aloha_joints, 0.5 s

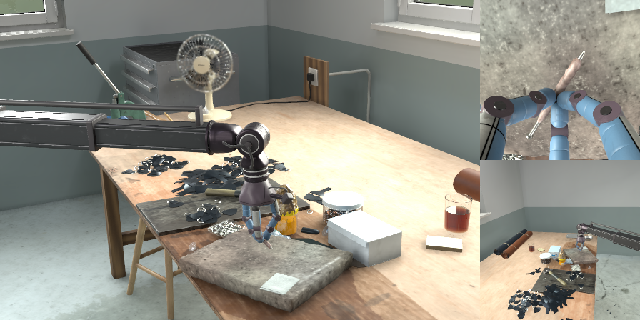R joints 40 276 270 0 -87 144, 818 -639 846, 4 -4 -100, -100 7 -4, 2, tips 0 -13 147, 5 3 147, -7 3 147. Torso joints 611. Camera 206 -1915 1520, 38 87 -32, 91 -41 -3
[0.692, 0.276, 0.270, -0.004, -1.520, 2.520, 0.01, 0.000, -0.013, 0.147, 0.005, 0.003, 0.147, -0.007, 0.003, 0.147, 0.611]

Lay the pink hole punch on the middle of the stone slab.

[0.700, 0.278, 0.274, -0.006, -1.512, 2.517, 0.00, 0.000, -0.009, 0.145, -0.003, -0.001, 0.142, 0.000, 0.000, 0.143, 0.609]
